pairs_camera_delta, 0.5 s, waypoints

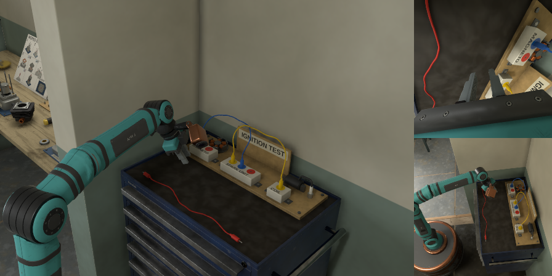R -77 69 1646, 38 69 62, 19 -71 67, 26. Camera 991, 1 -86 -50

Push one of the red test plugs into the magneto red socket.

position x=-101 y=+13 z=-1 rotation rx=+4.6 ry=+0.8 rz=+36.5
